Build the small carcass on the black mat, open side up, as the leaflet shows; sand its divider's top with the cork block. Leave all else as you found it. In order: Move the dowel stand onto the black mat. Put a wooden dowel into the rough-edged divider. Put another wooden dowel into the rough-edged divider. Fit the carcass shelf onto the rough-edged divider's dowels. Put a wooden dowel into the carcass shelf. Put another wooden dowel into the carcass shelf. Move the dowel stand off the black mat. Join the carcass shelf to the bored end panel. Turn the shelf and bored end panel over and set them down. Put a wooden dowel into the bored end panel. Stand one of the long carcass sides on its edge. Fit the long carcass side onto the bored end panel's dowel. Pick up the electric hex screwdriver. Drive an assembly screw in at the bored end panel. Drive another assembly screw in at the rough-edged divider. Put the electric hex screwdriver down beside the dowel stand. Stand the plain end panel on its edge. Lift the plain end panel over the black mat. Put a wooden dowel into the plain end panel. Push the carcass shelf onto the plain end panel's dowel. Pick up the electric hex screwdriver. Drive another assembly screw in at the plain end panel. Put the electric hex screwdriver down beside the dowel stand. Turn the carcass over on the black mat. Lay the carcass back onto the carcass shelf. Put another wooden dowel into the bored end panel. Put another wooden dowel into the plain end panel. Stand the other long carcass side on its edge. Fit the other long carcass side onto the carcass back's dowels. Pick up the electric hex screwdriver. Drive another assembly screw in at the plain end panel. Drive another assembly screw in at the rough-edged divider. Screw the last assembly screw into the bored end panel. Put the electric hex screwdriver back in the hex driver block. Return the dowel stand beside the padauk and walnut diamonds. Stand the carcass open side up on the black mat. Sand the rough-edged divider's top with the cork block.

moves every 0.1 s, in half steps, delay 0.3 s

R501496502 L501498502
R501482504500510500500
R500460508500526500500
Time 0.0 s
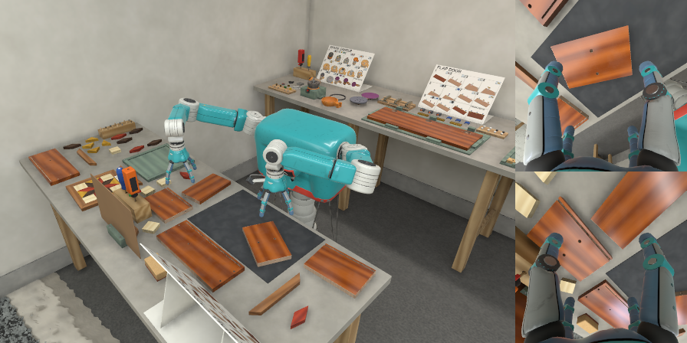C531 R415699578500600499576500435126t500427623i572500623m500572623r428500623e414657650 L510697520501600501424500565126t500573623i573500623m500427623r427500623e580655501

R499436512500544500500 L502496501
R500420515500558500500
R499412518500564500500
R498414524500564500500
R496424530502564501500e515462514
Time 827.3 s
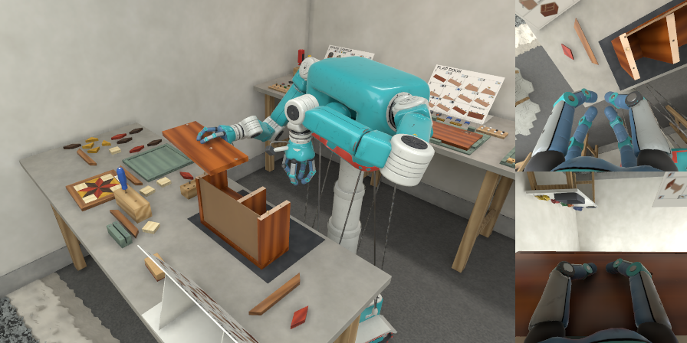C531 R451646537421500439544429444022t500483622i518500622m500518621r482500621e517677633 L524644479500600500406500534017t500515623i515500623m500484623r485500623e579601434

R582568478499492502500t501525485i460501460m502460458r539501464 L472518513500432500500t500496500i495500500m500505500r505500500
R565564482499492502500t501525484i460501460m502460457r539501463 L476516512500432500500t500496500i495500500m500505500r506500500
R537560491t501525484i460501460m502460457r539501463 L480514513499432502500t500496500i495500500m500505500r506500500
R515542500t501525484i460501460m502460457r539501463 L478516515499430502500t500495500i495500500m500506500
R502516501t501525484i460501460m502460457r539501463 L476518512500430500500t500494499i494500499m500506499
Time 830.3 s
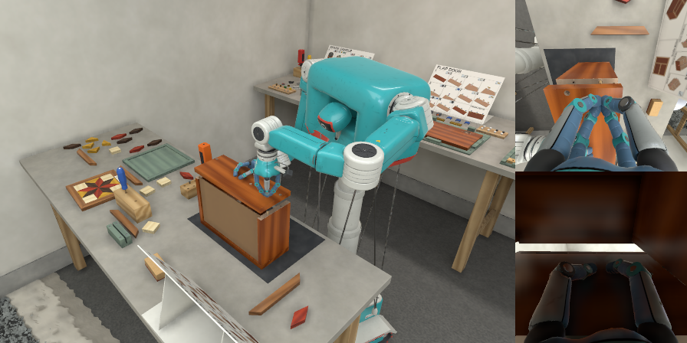C531 R478675528428498431550429450022t500483622i518500622m500518621r482500621e545686631 L503665491500600500496500400001t500508623i507500624m500493624r493500624e560613446

R502502501t501525484m502460457r538501464 L502520501
R502500501t501525484m502460457r538501464 L502516501i494500496
R502500501t501525484m502460457r538501464 L502514501
R502502501t501525484m502460457r538501464 L504514501
R502502501499500502500t501525484i460501460m502460458 L504518501i494500497
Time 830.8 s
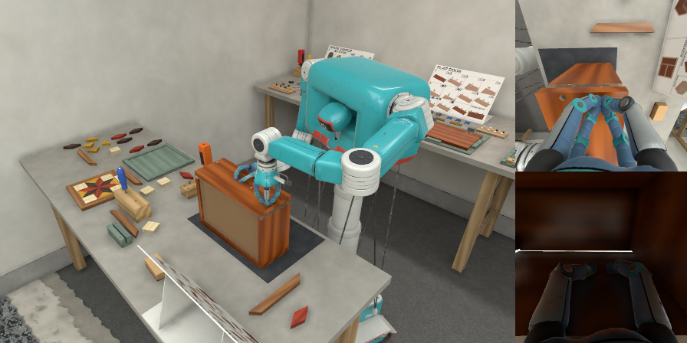C531 R478677528428499431550430449022t500483622i518500622m500518621r482500621e547687631 L503673491500600500496500400001t500508623i507500624m500493624r493500624e560617446

R502500501t500529476i460500463m500461464r539500463 L502518499t500496498m500506497
L502512499m500506497r506500497
hold
Lm500505497
Lr505500497
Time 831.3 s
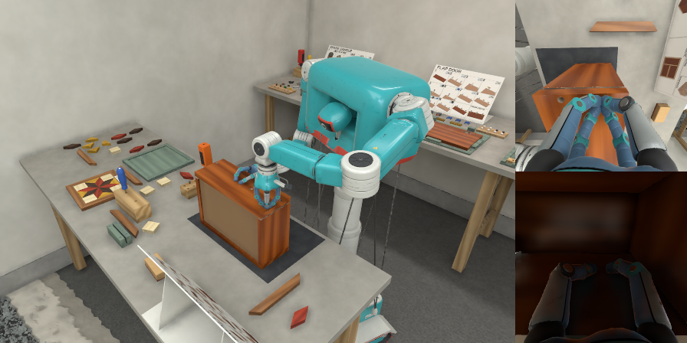C531 R478679528428498430551430449022t500483621i518500622m500518621r482500621e548687631 L504675492500600500496500400001t500507623i507500623m500493623r494500624e560618446

Lt500497498
hold
hold
Lm500505497
R502496501498500499500t500520487i470500479m500470479r530500479
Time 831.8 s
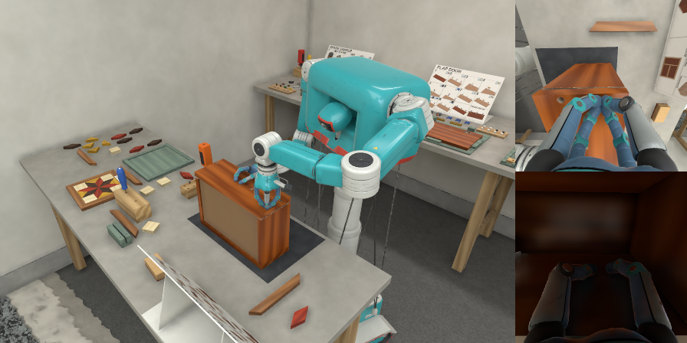C531 R478679528428498430551430450022t500483621i518500622m500518621r482500621e548687631 L504675492500600500496500400001t500508623i507500623m500493623r494500623e560618446

Rt500505498i492500497m500492497r508500497 Lt500497498
Rt500499500i501500500m500501500r499500500 Li495500497r505500497
Rt500498500i502500500m500502500r498500500 Lm500505497
Rt500498500i503500500m500503500r497500500
Rt500497500i503500500m500504500r496500500
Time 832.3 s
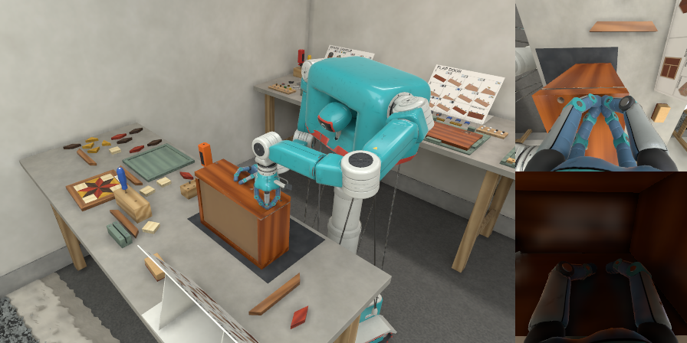C531 R478679528429497430552430450023t500482621i519500622m500519622r482500622e548687631 L504676492500600500496500400002t500508623i507500623m500492623r494500623e560618446

Rt500498499i503500500
hold
Ri501500499 Lr504500498
Li495500498m500504498
hold
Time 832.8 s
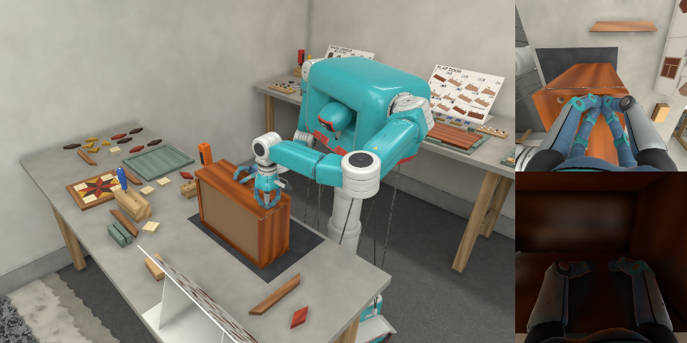C531 R478678528428497430551430450033t500477622i524500622m500523622r477500622e548687630 L504676492500600500496500400002t500508622i507500623m500492622r494500623e560618446

hold
hold
hold
R499500498t500501500
R497500497
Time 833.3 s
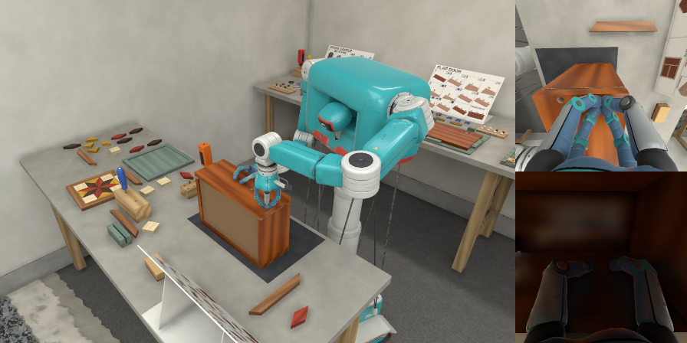C531 R478678528428497430551430450034t500476621i525500622m500524622r476500622e548687631 L504676492500600500496500400002t500508622i507500623m500492622r493500623e560618446

R498500499 Lt500498498
Ri499500500
Ri500500501r499500500
Rt500498501i502500501m500502500r498500500
R517498515t500496502m500503501r497500501e509494521
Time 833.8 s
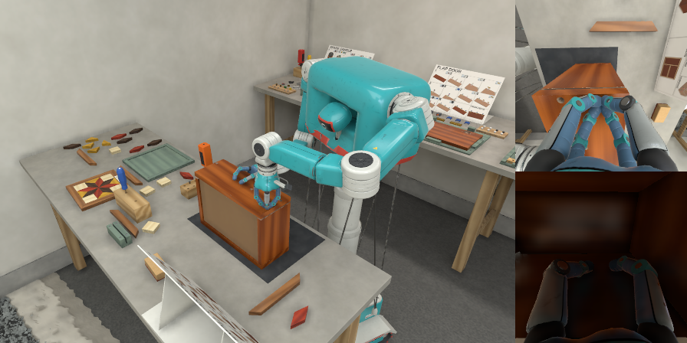C531 R478679528428497430551430450033t500477621i525500621m500524622r476500622e548687630 L504676492500600500496500400002t500508622i507500623m500492622r493500623e560618446

R540498537i502500501m500503501r497500501e532496543
R560498565t500497501i502500501e560498565
R571496583t500501501i500500501m500500501r501500501
R553488574510492501500t500504500i496500500m500496500r504500500e503486600
R520482551527482501500t500505500i495500500r505500500e398474606
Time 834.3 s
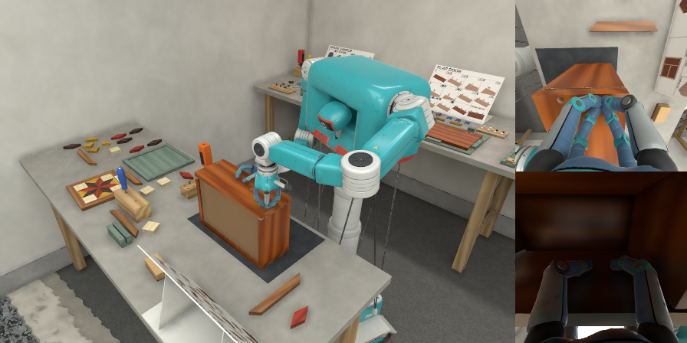C531 R484679534428497430551430450039t500474623i526500623m500526623r474500623e555686639 L504676492500600500496500400002t500508622i507500623m500492622r493500623e560618446

R495480536537474499500t500505500i495500500m500495500r505500500 Lr504500498
R485478533546468498500t500505500i495500500m500495500r505500500 Lt500497499
R478470536554462498500t500505500i495500500r505500500
R469468533558460499500t500505500i495500500m500495500r505500500 Lm500503498
R462470527558460499500t500505500i495500500m500495500r505500500
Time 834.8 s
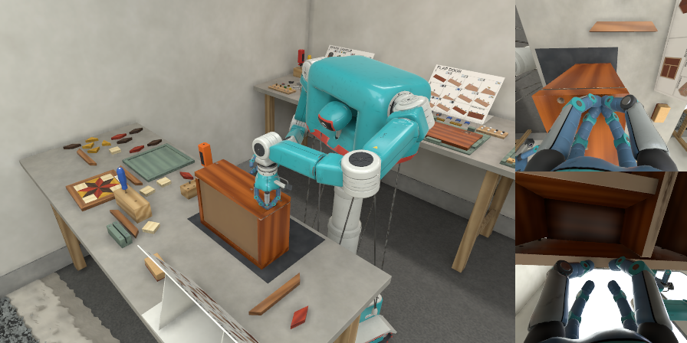C531 R492676550439514422559441444030t500479623i522500623m500522623r478500623e530675665 L504676492500600500496500400002t500508622i507500623m500492622r493500622e560618446

R454472519556460498500t500505500i495500500m500495500r505500500
R444472510556462498500t500505500i495500500m500495500r505500500 Li496500498
R434472499554464498500t500505500i494500500m500495500r506500500 Lm500504498
R428476490550466497500t500505500i494500500m500495500r506500500
R424476484552466497500t500505500i494500500m500495500r506500500
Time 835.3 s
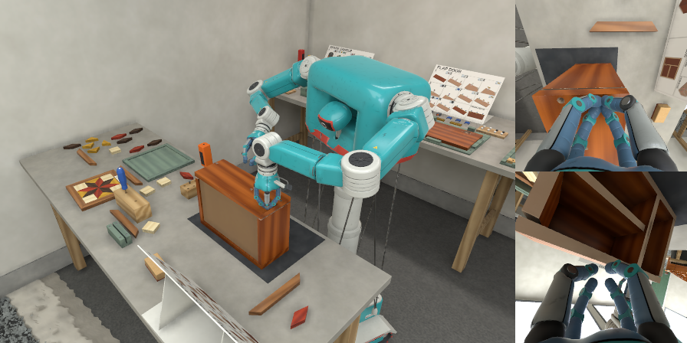C531 R483670558469557424579471446016t500487623i515500623m500516623r485500623e488630669 L504676492500600500496500400003t500508622i507500623m500492622r493500622e561618446

R423476480554462498500t500505500i494500500m500494500r506500500
R421476477557460496500t500505500i494500500m500494500r506500500
R423476478559460497500i494500499m500494499r506500499
R426482476556460498500t500504498i494500497m500495498r506500497 Lr503500498
R431494480552462499500t500507497i490500495m500492496r510500495
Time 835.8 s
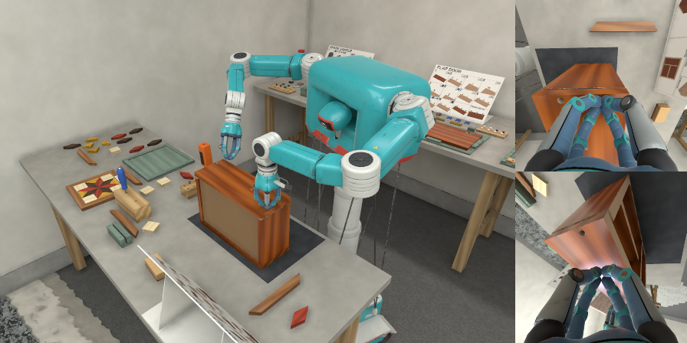C531 R463665555491589456594493467003t500493624i509500624m500509624r491500624e475603646 L504676492500600500496500400002t500508622i507500622m500492622r494500622e561618446

R446512486544470499500t500507496
R471542492523486500500
R490554499506496502500 Lt500494497i491500496m500509496r509500496
R497534503 Lt500480487i472500479m500528479r528500479
Lt500470474i461500458m500540458r540500458
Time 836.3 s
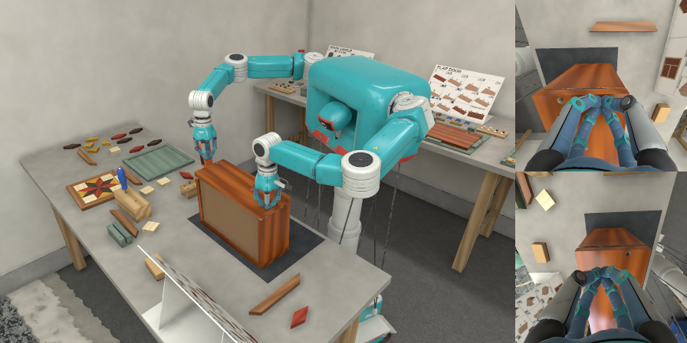C531 R446664551501600499600499497000t500494624i507500625m500507624r493500625e475603616 L504676492500600500496500400002t500508622i507500622m500492622r493500622e560618446

Rt500506497i492500495r509500495 Lt500468470i459500451m500541451r541500450
R500498500i492500496 Lm500541452r541500451
Rr508500496 Lt500500502i499500502m500500502r500500502
R502502501i492500496 Lm500501502
R501508502t500505497 L502504501t500499501m500502501r501500501
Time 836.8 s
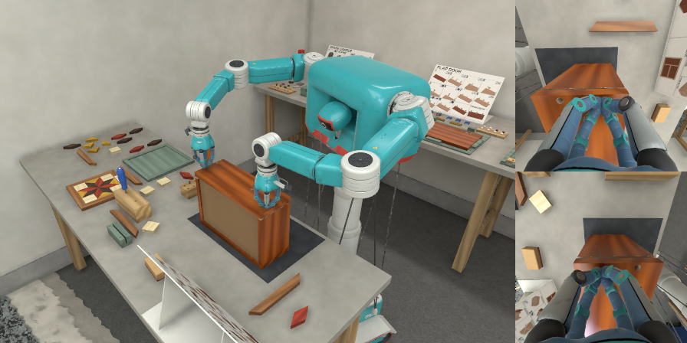C531 R445671551500600500600500498000t500494624i507500624m500507624r493500625e475605616 L503676491500600500496500400000t500505621i504500621m500494621r496500621e560618446

R499514502 L502504501t500494496i491500495m500509495r509500495
R499514502 Lt500479485i471500477m500528477r529500477
R502512501r507500496 L502508501t500469472i460500455m500540456r540500455
R501516502t500505497i493500496 L502510501t500467468i458500447m500542449r542500448
R501522502 L500514500t500468469i458500448m500541450
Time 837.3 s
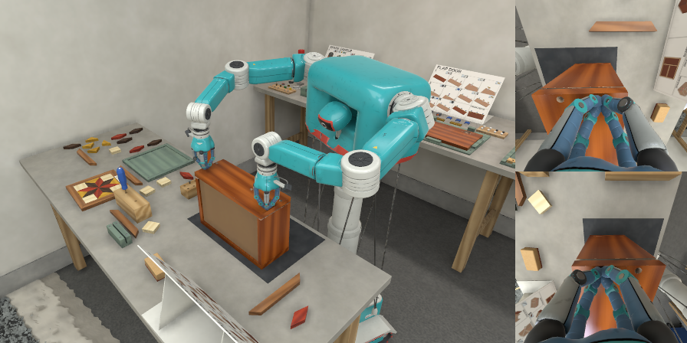C531 R445673551500600500600500498000t500494624i507500625m500507624r493500625e475607616 L503676491500600500496500400001t500507623i506500624m500493624r494500624e560618446

R502528501 L500520500t500468470i459500450m500541451r541500450
R502532501 L500524500
R502536501 L500528500
R499540502t500515490i478500486m500479486r521500486 L500532500t500472474i462500457m500538458r538500457
Rt500527478i463500466m500465467r536500466 Lt500469470i459500450m500540451r540500450
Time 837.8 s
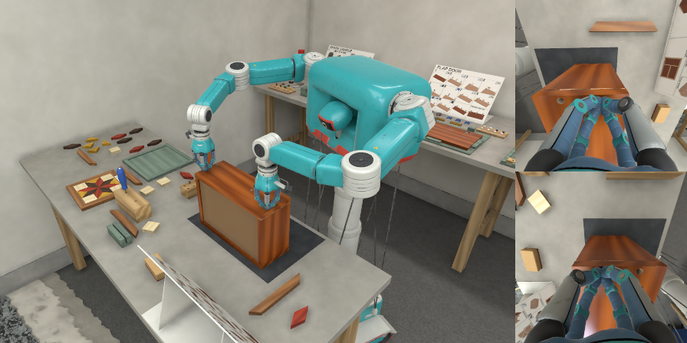C531 R445675551499600499600501498000t500494624i507500624m500507624r493500624e476608615 L504677492499600500496500400000t500505622i504500622m500494622r496500622e560619447

R499540502t500534466i457500447m500458448r543500447 Lt500468470m500541451r541500450
Rt500533468i458500449m500459450r542500449
Ri458500450
Rr542500450
Rt500533469
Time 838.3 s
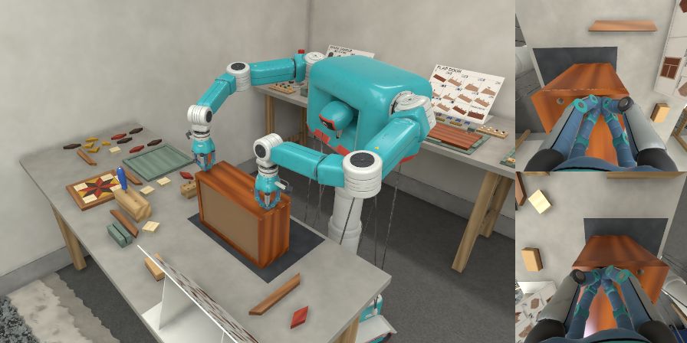C531 R445675551499600499600501498000t500496622i505500622m500505622r495500622e476609615 L504677492499600500496500400000t500505622i504500622m500494622r496500622e560619447

Ri457500450r543500450
hold
R501520504t500531472i459500454m500461455r541500454 L501516498501500498500t500470472i460500454m500540455r540500454
R504474507502500499500t500518485i472500475m500474476r528500475 L506472500t500483486i474500476m500527476r526500476
R521436524500500500500t500495498i500500496m500501496r500500496e493454544 L523434491500500500500t500504498i501500496m500500496r499500496e503488495
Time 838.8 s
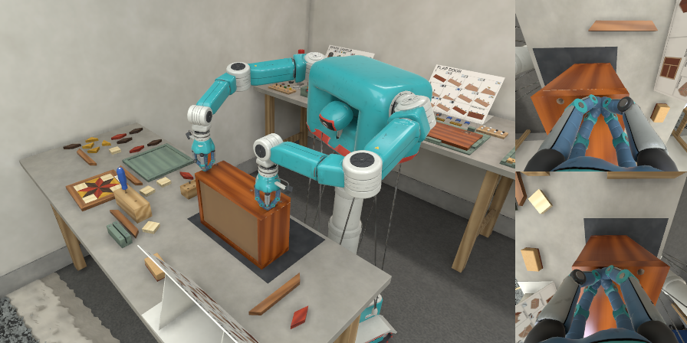C531 R445675551498600499600501498000t500496622i505500622m500505622r495500622e476609615 L504677492499600500496500400000t500505622i504500622m500494622r496500622e560619447

R552424553t500483501i516500501m500516501r484500501e491442580 L554416475499500502500t500516501i517500501m500485501r483500501e546458458
R583442579m500516501e496452602 L587426461m500485501
R589454587i513500502r487500502 L591432453501500498500
R583460586503500497500 L580444455
R579462585m500503501 L566454461
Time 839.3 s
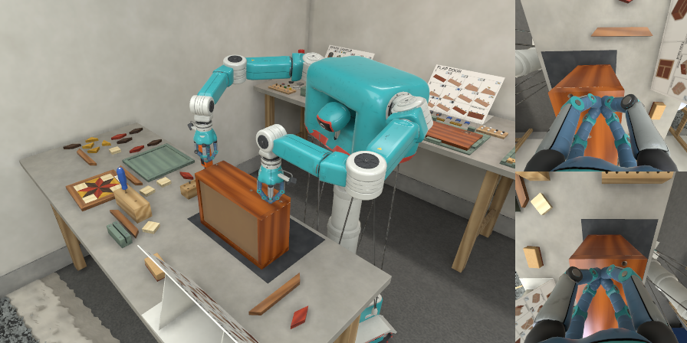C531 R452664559498600499600502498012t500486622i512500622m500512621r488500622e474598631 L511664487498600500496500400013t500514622i511500621m500488621r489500621e570611438

R578462580 L550466474
R569466568 L528482489
R550476548
R521488522e510486519 L498498499
hold
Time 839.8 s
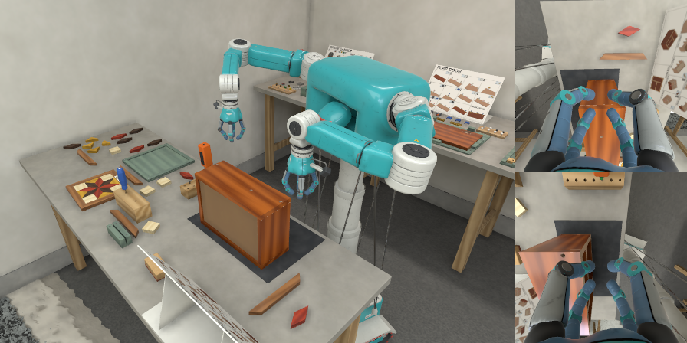C531 R474654582499600500600501498030t500479623i522500623m500522623r478500623e479590655 L529652477499600500496500400029t500522623i521500623m500479623r479500623e585604431

R500498500
hold
R501498504 L501498504 B503501504
B513501516
B526502531
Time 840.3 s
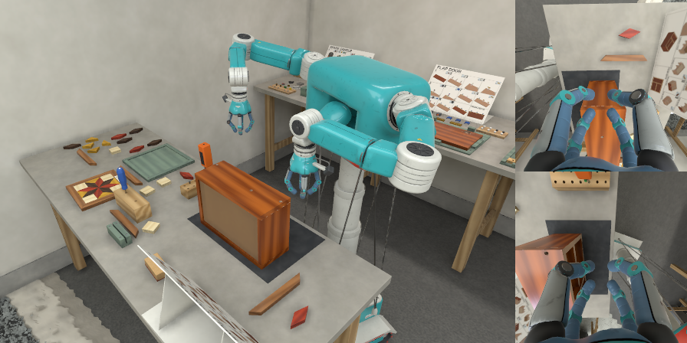C531 R478652586500600500600500498030t500479623i522500623m500522623r478500623e480589658 L529652477500600500496500400029t500522623i521500623m500479623r479500623e585604431

L496502493 B534502535
B532501530
B521501519
hold
L512492509
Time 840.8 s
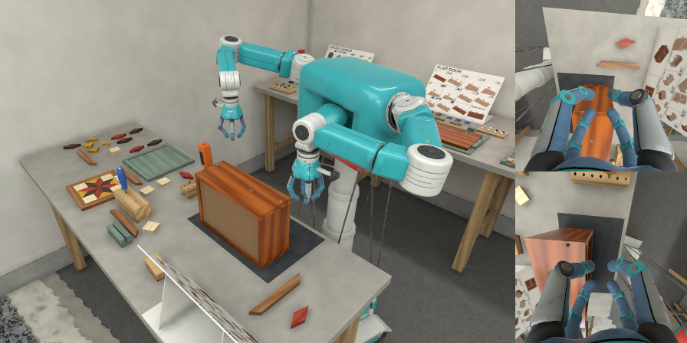C531 R466652567500600500600500509030t500479623i522500623m500522623r478500623e458589636 L529652465500600500507500400029t500522623i521500623m500479623r479500623e592604425

hold
hold
hold
hold
hold
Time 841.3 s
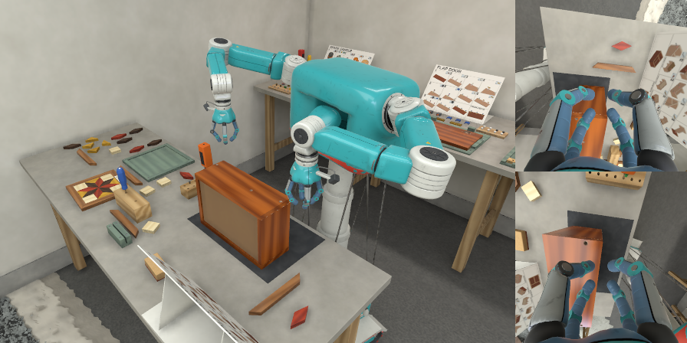C531 R464652565499600500599501511030t500479623i522500623m500522623r478500623e457589636 L528652464500600500509500400029t500522623i521500623m500479623r479500623e589604424

hold
hold
hold
R486508529500496500500t500493500i507500500m500507500r493500500 B500500500
R474518561500490500500t500484500i515500500m500515500r485500500
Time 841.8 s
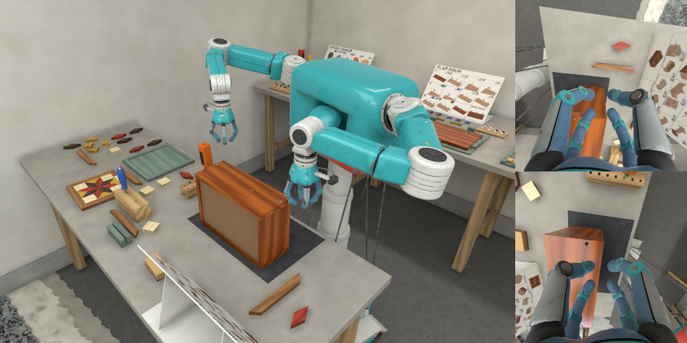C531 R464652565500600500599500511030t500479623i522500623m500522623r478500623e457589636 L528652463500600500508500400029t500522623i521500623m500479623r479500623e589604424

R462528589500486500500t500483500i517500500m500517500r483500500
R452534605500482500500
R448536611500482500500
R448536611500482500500
R448536611500482500500
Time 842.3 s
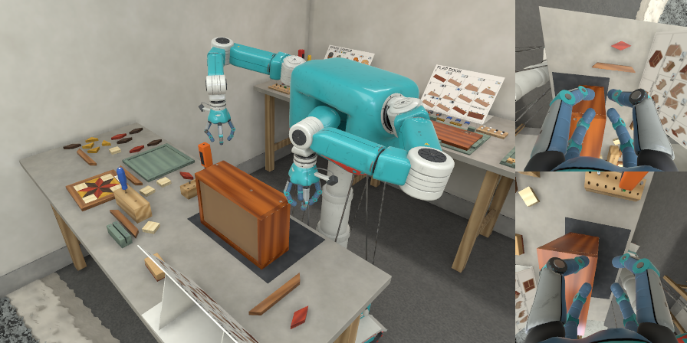C531 R456657579500600500598500519059t500463624i535500623m500535623r465500623e462590653 L528652463500600500508500400029t500522623i521500623m500479623r479500623e589604424

R449536609500482500500
R457530592500484500500
R467522570500488500500
R482510539500492500500
R497502512
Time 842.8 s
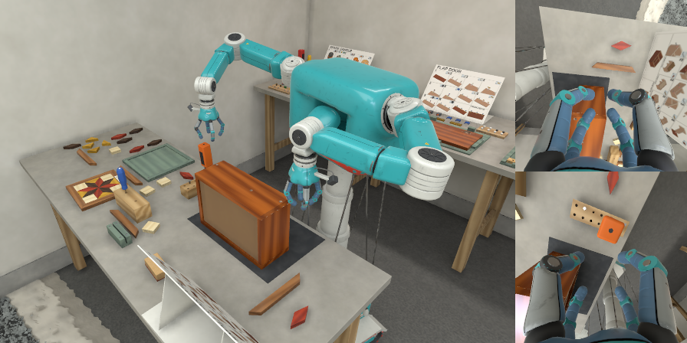C531 R442668609500600500594500535066t500460623i540500623m500540623r460500623e474590670 L528652463500600500508500400029t500522623i521500623m500479623r479500623e589604424

R502498501
hold
hold
hold
hold
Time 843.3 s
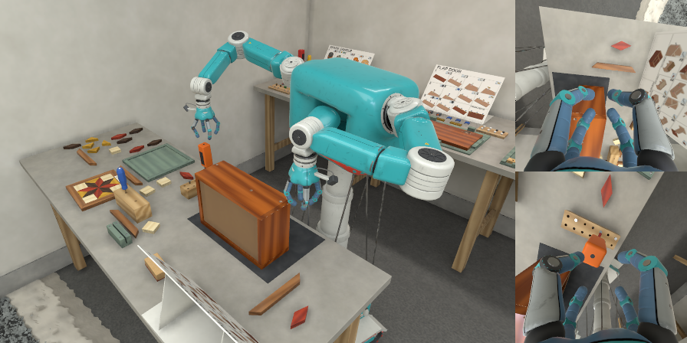C531 R438670616500600500592500539066t500460623i540500623m500540623r460500623e476590672 L528652463500600500508500400029t500522623i521500623m500479623r479500623e589604424

hold
R502496501
hold
hold
hold
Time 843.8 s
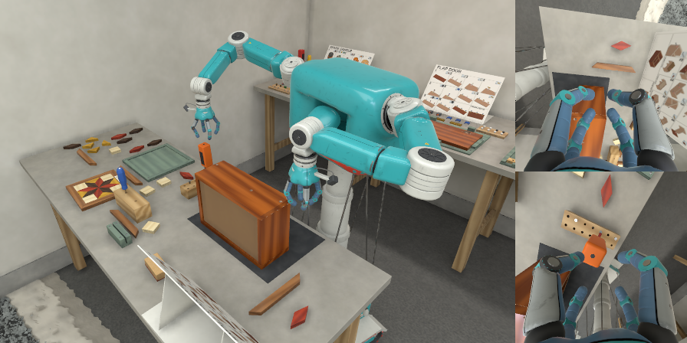C531 R438670616500600500592500539066t500460623i540500623m500540623r460500623e476590672 L528652463500600500508500400029t500522623i521500623m500479623r479500623e589604424

R497504497501492498500t500501500i499500500m500499500r501500500
R493512496499482498500e488504489
R489520495497474497500e485508486
R487524495497470495500t500501500i499500500m500499500r501500500e483514485
R489528493497468495500i499500500m500499500r501500500e482516483
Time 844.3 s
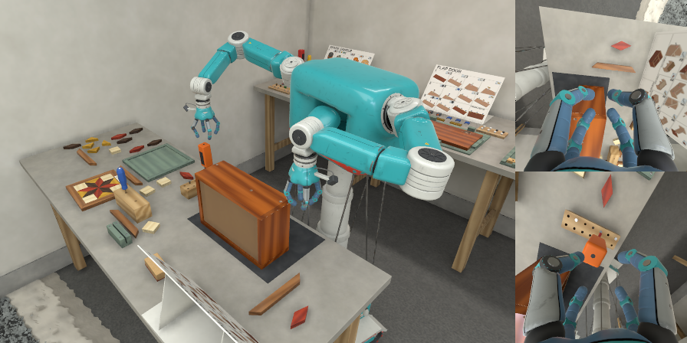C531 R438671616501600500590499543065t500461623i539500623m500540623r461500623e475590671 L528652463500600500508500400029t500522623i521500623m500479623r479500623e589604424

R489532495497470495500
R495546497499482498500m500499500
R501564498
R504572499
R506570500t500504500i496500500m500496500r504500500
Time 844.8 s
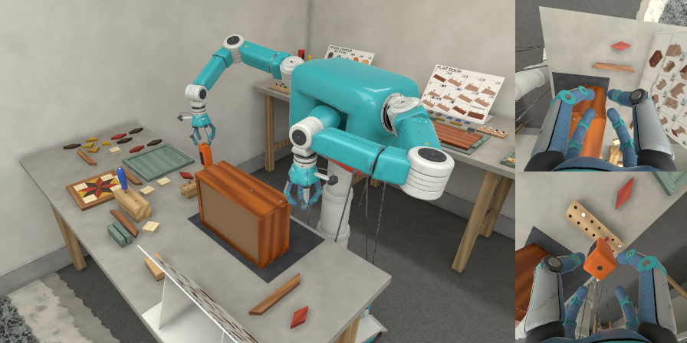C531 R434680614506600499575497566063t500462623i538500623m500539623r462500623e470595666 L528652463500600500508500400029t500522623i521500623m500479623r479500623e589603424

R506558502t500508499i489500498m500489498r511500498
R504542501t500503500i497500500m500497500r503500500
R502528501
R502516499t500498500
R502506501
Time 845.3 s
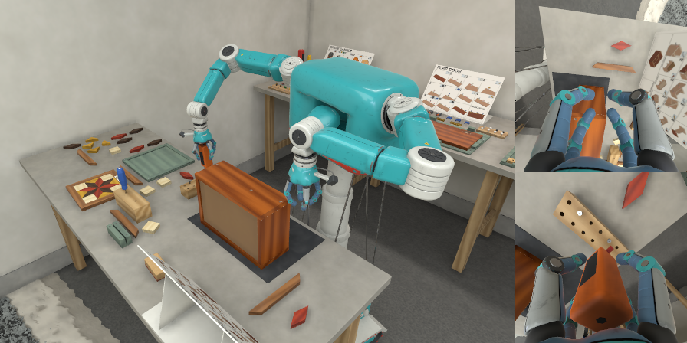C531 R435698614506600499575497567052t500467623i533500623m500533623r467500623e467604663 L528652463500600500508500400029t500522623i521500623m500479623r479500623e589603424

hold
hold
hold
hold
hold
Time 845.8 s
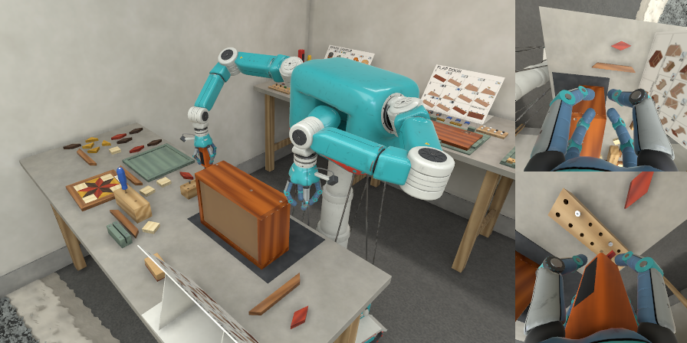C531 R435701613505600498575497566055t500465623i534500623m500534623r466500623e466605662 L528652463500600500508500400029t500522623i521500623m500479623r479500623e589603424

hold
Rt500502500i497500500m500497500r503500500
Rt500505500i495500500m500495500r505500500
Ri495500500m500495500r505500500
Rt500505500i495500500m500494500r505500500
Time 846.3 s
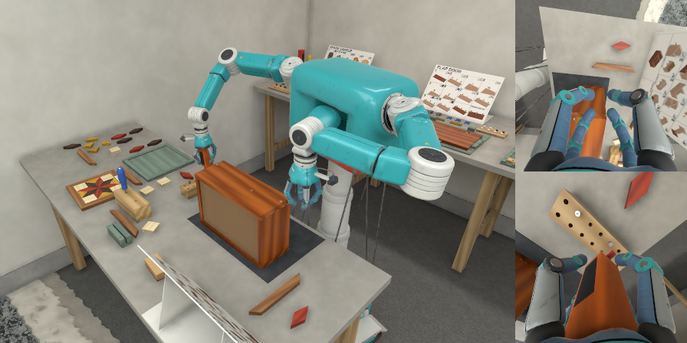C531 R435701613505600498575497566055t500465623i534500623m500534623r466500623e466605662 L528652463500600500508500400029t500522623i521500623m500479623r479500623e589603424

Rt500505500i495500500m500494500r506500500
Rt500505500i495500500m500494500r505500500
Rt500505500i495500500m500499500r506500500
Rt500505500i497500500r501500500
R501500502t500511495i483500493m500481492r518500492
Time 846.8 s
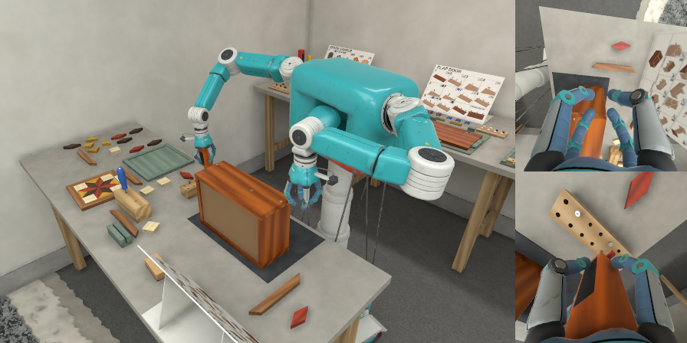C531 R435701613505600498575497566041t500473623i527500623m500527624r473500623e466605662 L528652463500600500508500400029t500522623i521500623m500479623r479500623e589603424

Rt500524486i465500478m500462477r536500477
Rt500534475i454500460m500452459r547500459
hold
Rm500454460r545500461
R502498501
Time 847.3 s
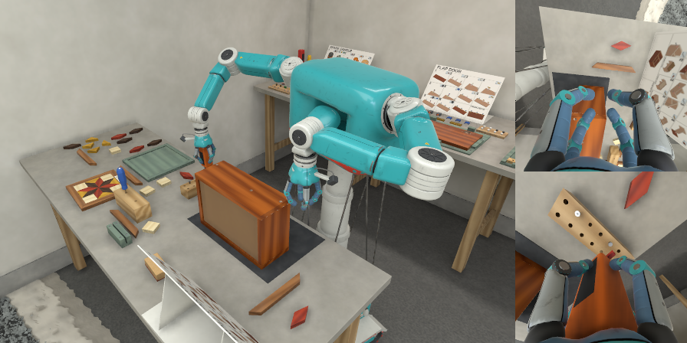C531 R435701613505600498575497567035t500476623i524500623m500525623r475500623e466605662 L528652463500600500508500400029t500522623i521500623m500479623r479500623e589603424

Ri456500462
hold
hold
hold
hold
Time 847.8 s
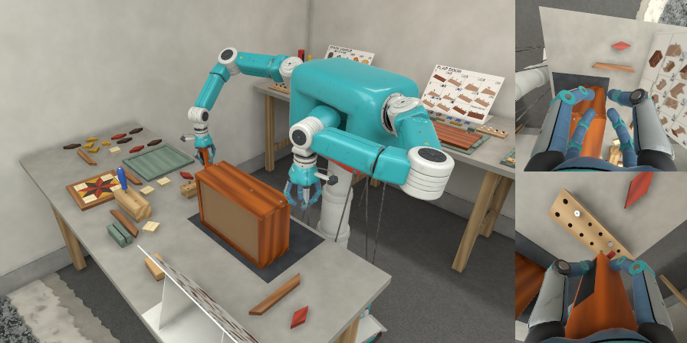C531 R435701613505600498575497567035t500477622i524500622m500525623r476500623e466605662 L528652463500600500508500400029t500522623i521500623m500479623r479500623e589603424

hold
R502488501
R501478502
R499462502
R498450501500502500500
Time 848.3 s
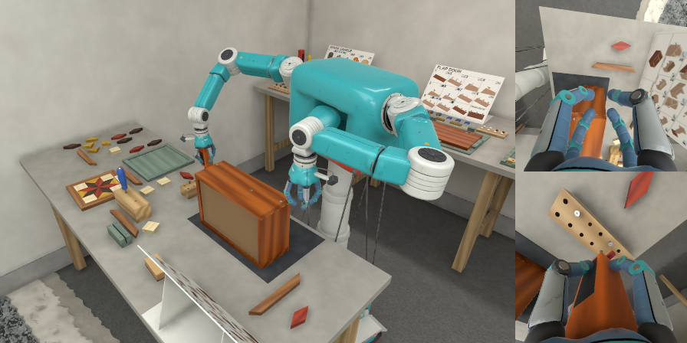C531 R435701613505600499575497567035t500477622i524500623m500525623r476500623e466605662 L528652463500600500508500400029t500522623i521500623m500479623r479500623e589603424

R489442495502512501500
R478442490501528502500
R467456483501546502500e491484485
R458472479503560503500
R455478476503564505500
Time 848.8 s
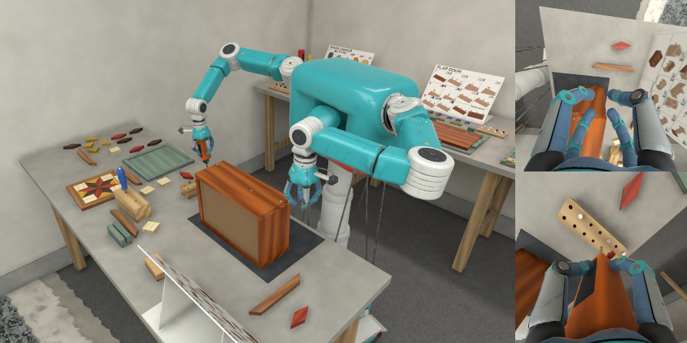C531 R433689612504600499581497558035t500477622i524500623m500525623r476500623e468600664 L528652463500600500508500400029t500522623i521500623m500479623r479500623e589603424

R455480476503564505500
R462482480503556505500
R473484485503542505500
R486490492501524502500
hold
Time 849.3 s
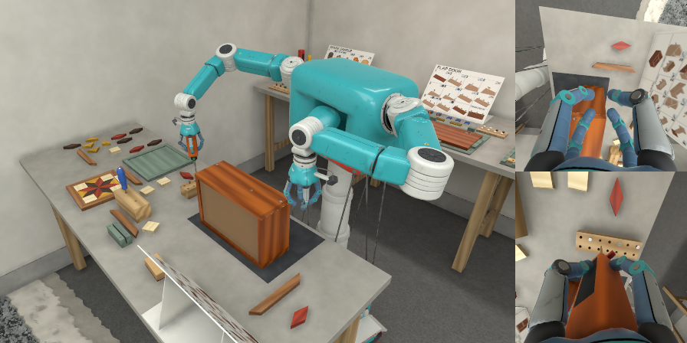C531 R421684606501600499600499505035t500477622i524500623m500525623r476500623e463600657 L527652463500600500508500400029t500522623i521500623m500479623r479500623e589604424

hold
hold
hold
hold
R501494502
hold
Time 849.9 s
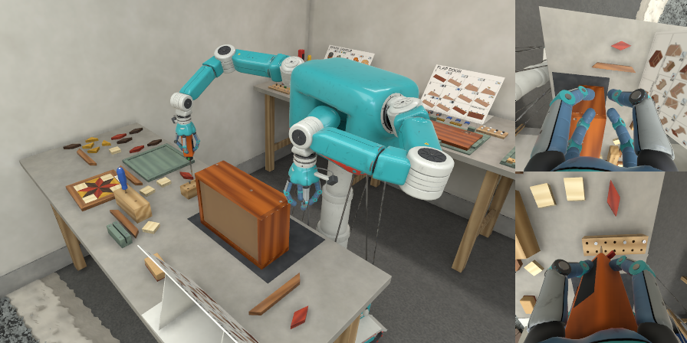C531 R419683605500600500600500494035t500477622i524500623m500525623r476500623e462600656 L528652463500600500508500400029t500522623i521500623m500479623r479500623e589604424

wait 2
R493506494
R483516487
R485520488
R491516494
R499510498
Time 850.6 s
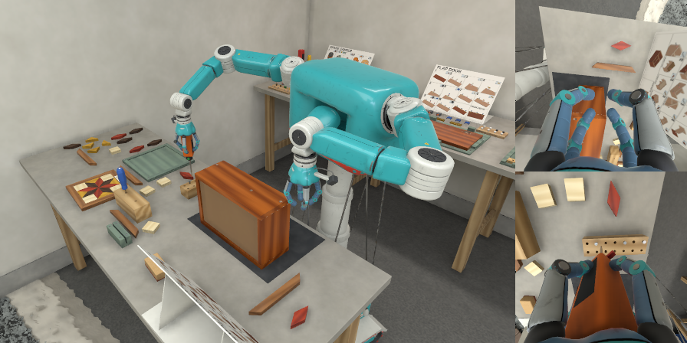C531 R417684605500600500600500494035t500477622i524500623m500525623r476500623e461602653 L528652463500600500508500400029t500522623i521500623m500479623r479500623e589604424

R502504501
R504504501
R502504501i456501461r545501461
Ri456501461r545501461
Ri456501462r545501462
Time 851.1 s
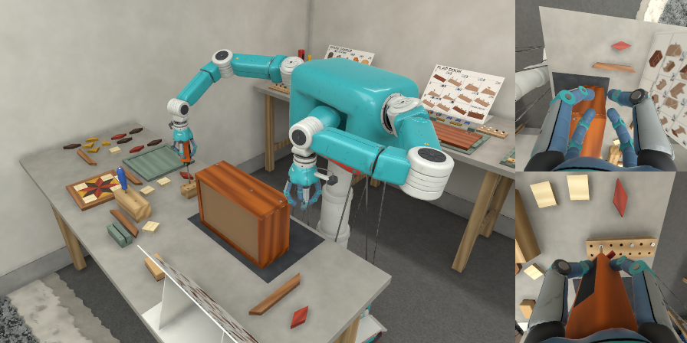C531 R415689603500600500600500494035t500477622i524500622m500525623r476500623e460605651 L528652463500600500508500400029t500522623i521500623m500479623r479500623e589604424

Ri456501462r545501462
Ri456501462r545501462
Ri456501461r545501461
Ri456501461r545501461
Ri456501461r545501461
